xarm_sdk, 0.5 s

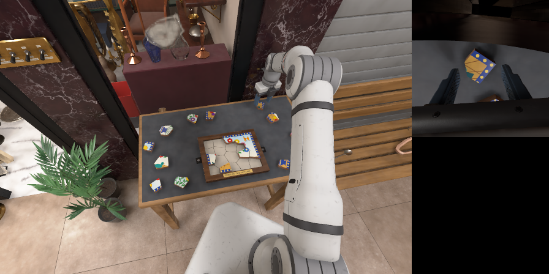R 717 226 40, 1 0 -100, 73 -68 0, 60. Base. Head 26 57. Camera -13 181 739, 49 24 -84, 44 -90 0
arm.set_servo_cartesian([717.1, 226.4, 40.4, 179.8, -0.4, 46.9])
arm.set_gripper_position(460)
base.move(0.0, 0.0, 0.0)
head.move(26.4, 56.6)

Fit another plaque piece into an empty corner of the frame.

arm.set_servo_cartesian([719.4, 227.3, 22.7, 179.8, -0.5, 46.9])
arm.set_gripper_position(464)
base.move(0.1, 0.0, 0.0)
head.move(26.2, 56.6)
